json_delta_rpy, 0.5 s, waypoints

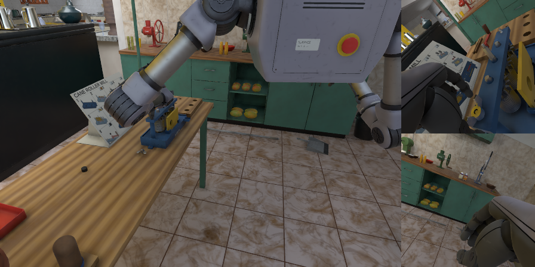R 458 -328 321, 38 15 -92, 87 -41 29, 14, tips 15 32 124, 22 61 125, 5 61 125, -11 40 66, -27 38 60. L 406 509 178, 14 12 -98, -90 -39 -17, 35, tips 15 -12 124, 24 -81 125, 5 -43 74, -11 -40 66, -27 -38 60. Base. Camera -647 264 645, 88 0 -48, 1 -100 1

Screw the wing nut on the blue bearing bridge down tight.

{"right": {"position": {"x": -0.1, "y": 0.0, "z": -0.1}, "thumb": {"thumb_x": 0.0, "thumb_y": 0.1, "thumb_z": 0.0}, "index": {"index_x": 0.4, "index_y": 0.0, "index_z": 0.0}, "ring": {"ring_x": -0.1, "ring_y": 0.0, "ring_z": 0.1}, "little": {"little_x": -0.3, "little_y": -0.1, "little_z": -0.7}}, "left": {"position": {"x": -3.0, "y": 7.9, "z": 3.3}, "rotation": {"roll": 10.7, "pitch": 7.9, "yaw": -11.5}, "thumb": {"thumb_x": 0.1, "thumb_y": 0.0, "thumb_z": -0.5}, "index": {"index_x": 0.0, "index_y": -0.1, "index_z": 0.0}, "middle": {"middle_x": 0.0, "middle_y": -0.3, "middle_z": -0.3}, "ring": {"ring_x": -0.2, "ring_y": 0.0, "ring_z": -0.5}, "little": {"little_x": 0.0, "little_y": 0.0, "little_z": 0.1}}, "base": {"forward": -0.2, "left": 0.1, "turn_left": 0.0}}
